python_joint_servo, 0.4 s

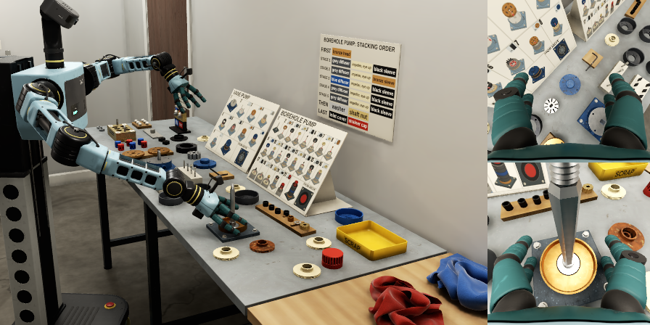R joints 64 51 -87 64 -91 13 -97, 700 -345 41, 79 22 -57, 26 -96 0, 105, tips 19 -61 132, 19 60 131, -19 60 131, -19 -61 131. L joints 101 94 -91 127 -94 60 -75, 481 322 251, 60 -23 -77, -35 -94 0, 112, tips 19 66 131, 19 -66 131, -19 -66 131, -19 66 131. Torso joints 702. Base. Camera 806 -1880 708, -5 95 -30, 100 5 0
right.servo_j([1.118, 0.891, -1.512, 1.112, -1.593, 0.221, -1.694])
right.gripper.move(0.105)
right.move_thumb(0.019, -0.061, 0.132)
right.move_index(0.019, 0.060, 0.131)
right.move_middle(-0.019, 0.060, 0.131)
right.move_ring(-0.019, -0.061, 0.131)
left.servo_j([1.771, 1.642, -1.590, 2.211, -1.638, 1.041, -1.318])
left.gripper.move(0.112)
left.move_thumb(0.019, 0.066, 0.131)
left.move_index(0.019, -0.066, 0.131)
left.move_middle(-0.019, -0.066, 0.131)
left.move_ring(-0.019, 0.066, 0.131)
torso.move(0.702)
base.move(0.000, 0.000, 0.000)

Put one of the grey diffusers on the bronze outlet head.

right.servo_j([1.178, 1.101, -1.538, 1.406, -1.717, 0.302, -1.552])
right.gripper.move(0.082)
right.move_thumb(0.019, -0.048, 0.133)
right.move_index(0.019, 0.040, 0.134)
right.move_middle(-0.019, 0.041, 0.134)
right.move_ring(-0.019, -0.040, 0.133)
left.servo_j([1.771, 1.644, -1.589, 2.213, -1.638, 1.042, -1.317])
